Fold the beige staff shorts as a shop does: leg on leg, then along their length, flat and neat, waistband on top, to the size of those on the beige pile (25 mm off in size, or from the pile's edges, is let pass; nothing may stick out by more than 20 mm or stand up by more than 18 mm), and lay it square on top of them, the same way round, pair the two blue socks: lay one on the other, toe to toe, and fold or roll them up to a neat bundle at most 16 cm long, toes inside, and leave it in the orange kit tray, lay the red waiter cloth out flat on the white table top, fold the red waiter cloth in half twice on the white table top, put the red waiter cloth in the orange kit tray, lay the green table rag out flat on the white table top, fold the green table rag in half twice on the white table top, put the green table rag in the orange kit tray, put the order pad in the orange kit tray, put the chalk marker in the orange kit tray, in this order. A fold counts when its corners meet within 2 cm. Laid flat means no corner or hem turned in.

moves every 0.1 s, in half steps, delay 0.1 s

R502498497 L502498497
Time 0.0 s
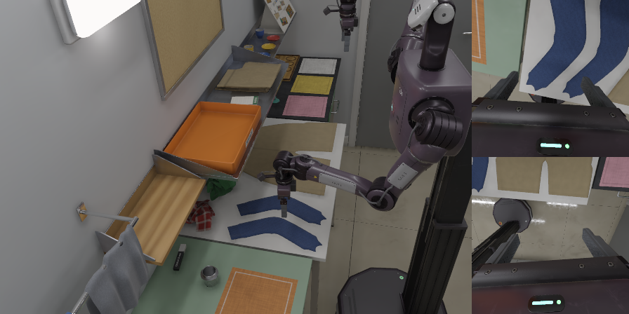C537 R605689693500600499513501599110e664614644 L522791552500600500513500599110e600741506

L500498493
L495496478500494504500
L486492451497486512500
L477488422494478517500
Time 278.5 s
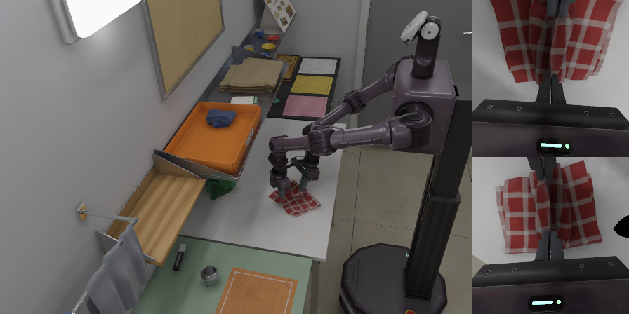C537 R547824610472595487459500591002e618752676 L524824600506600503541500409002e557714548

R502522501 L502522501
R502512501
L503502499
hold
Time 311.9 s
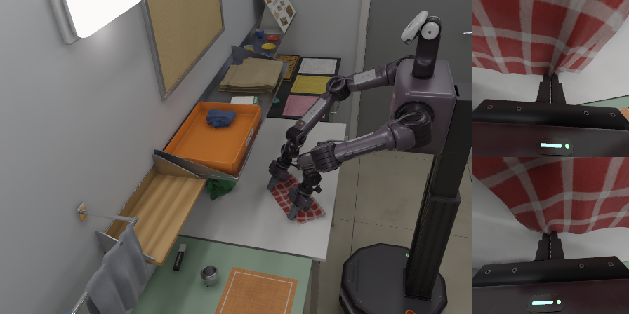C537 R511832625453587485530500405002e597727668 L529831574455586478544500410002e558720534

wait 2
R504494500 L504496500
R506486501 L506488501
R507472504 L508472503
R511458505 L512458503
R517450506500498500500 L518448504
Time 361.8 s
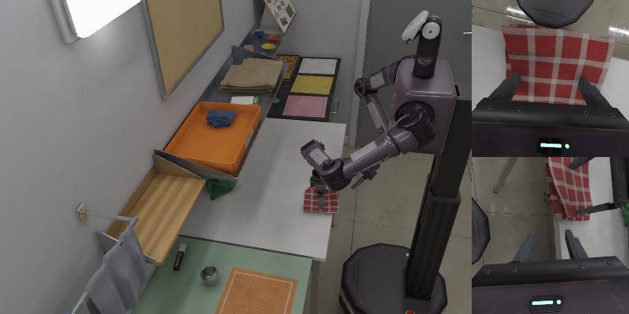C537 R601828619430567477429433521050e636745699 L569832601507600499481500402100e566739533

L508500503499510502500
L507502500498506499500
L504502498
hold
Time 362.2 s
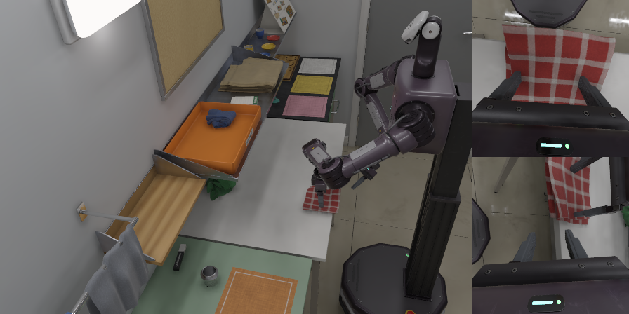C537 R601828619430567477429433521050e636745699 L570832602506600498471500404100e566739534

hold
L502496497500500500500e495492504
R502500497501500503500e512506503 L502492497500500500497e491484504
R500500496501500506500e521512501 L501482498502498501500e486476500
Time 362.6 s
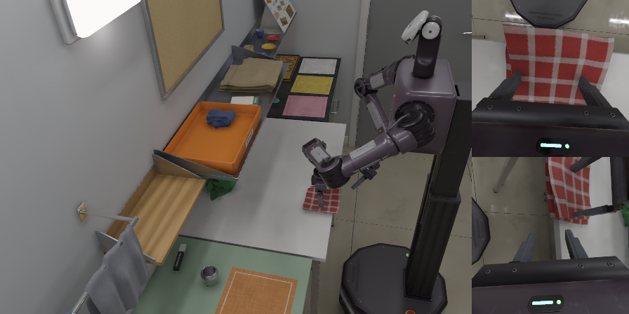C537 R601828619429567477429433521050e636745699 L570831602507600498471500404100e565738534

R500500496503500507500e518514497 L503472499503498502500e484470495
R500498496504500509500e514516492 L502468497505496503500e489476484
R500498493503500511500 L501470494508494503497
R498500492503500511500e515518491 L501476494511494502500
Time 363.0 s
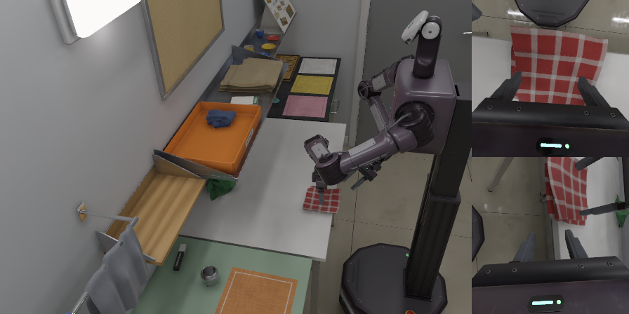C537 R601828618426563478433428520050e641749698 L570826602505600502474503404094e562733532

R497502493503500511500 L503484492512492503495
R499502494504500509500e520516491 L507488488516490505500
R499500494504500509500 L511488486518488504494
R500500496503500511500e518514490 L514488485522486506500
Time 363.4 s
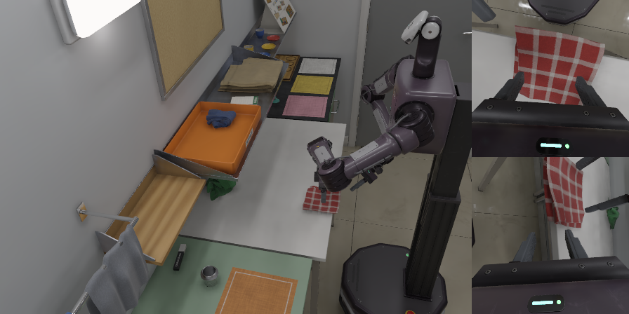C537 R600828617421558479439423518050e644753695 L571822600502599513480513403083e563732523

R499500494503500511500 L515490483524484508494
R499502494504500509500e518516490 L517492480525484506500
R499500494503500511500 L517494480526484507493
R500500496503500511500e518514490 L517494480528484508500
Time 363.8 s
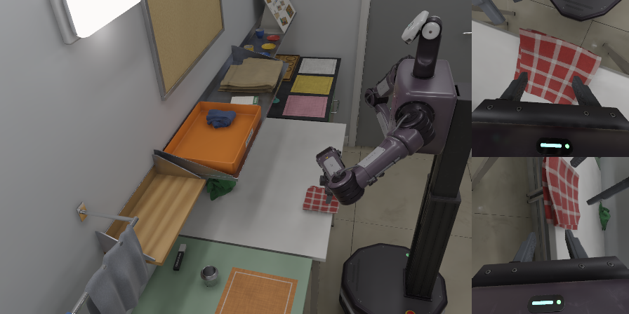C537 R600829616417552481445418517050e648756693 L574820596495595530491529405071e569732506

R499500494503498511500 L517496480527482510495
R499502494503498511500e516512489 L516498482525482509500
R499500494503500511500 L515498483525484506494
R500500496504500509500e517512487 L514498485525486506500
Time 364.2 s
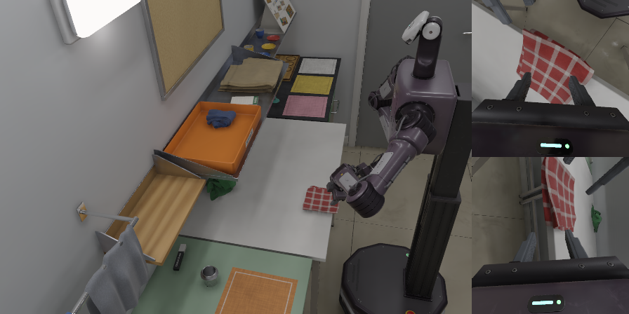C537 R599829615413545481452414514050e652759690 L577820592484587546501547412059e580730490

R499500497504500509500 L514500485525484509495
R499502497503500511500e517512487 L514502485525484509500
R499502494503500511500 L515504483524484508494
R499500494504500509500e516510486 L515504483524484508500
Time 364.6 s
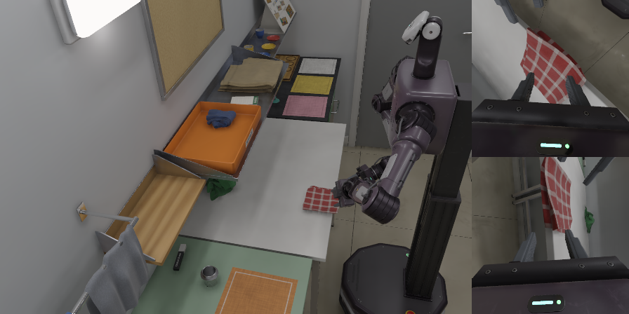C537 R599829614410539482459410512050e655762687 L580820589474576559507563422048e589729481

R498500496503500511500 L515504483525484509494
R499502497503500511500e516510486 L514506485525484509500
R500500496503500511500 L516508486524484508500
R500500496504500509500e516510486 L513506487524484508500
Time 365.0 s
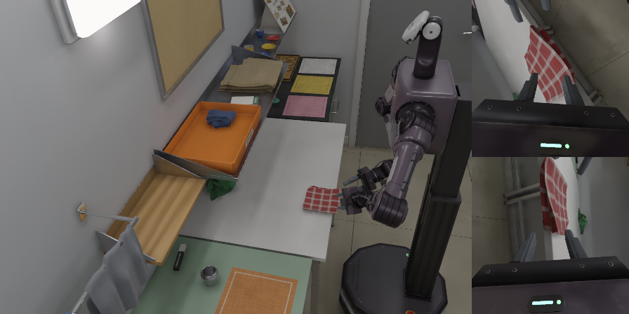C537 R598830613407532483466407510050e659765684 L583822585463563568512576436042e595732478

R498500496504500509500 L513508487525482509500
R499502497503500511500e517508484 L512508489525482509500
R500502496501500510500 L511508490524484508500
R499500494501500510500e515508483 L507508493524484508500
